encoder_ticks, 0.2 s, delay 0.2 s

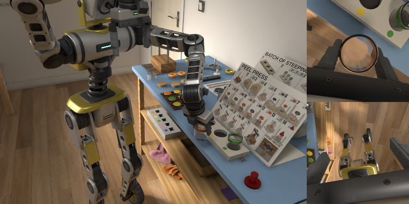R joints 146 21 -114 83 -40 98 -126, 393 -93 463, 0 0 -100, 0 -100 0, 110. L joints 90 13 -109 68 -96 93 -33, 521 146 107, -1 41 -91, 100 2 0, 57. Torso joints 470. Base. Camera 1026 -574 716, -65 58 -49, 67 74 0
3711,2290,749,2990,1597,3166,612,110,3077,2200,812,2827,954,3106,1671,57,470,0,0,2048

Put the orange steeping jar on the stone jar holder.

3711,2290,749,2990,1597,3166,612,110,3078,2202,812,2829,954,3107,1672,47,470,0,0,2188
